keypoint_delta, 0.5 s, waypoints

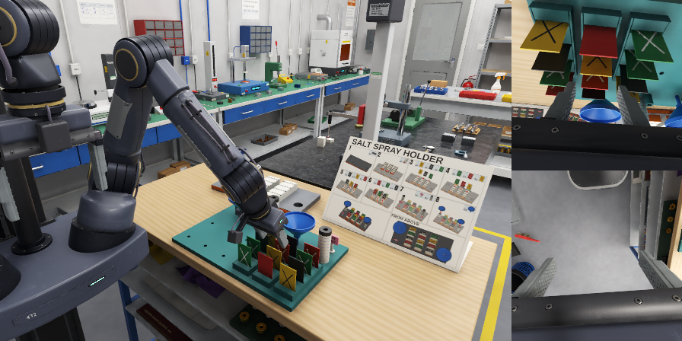R -282 220 430, 0 100 0, 65 0 76, 110. L 45 477 703, 32 87 39, -77 0 63, 55. Base. Camera 601, 0 39 92, 100 0 0

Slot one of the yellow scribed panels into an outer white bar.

R500500500 L503540501499499499499499499 B500500500
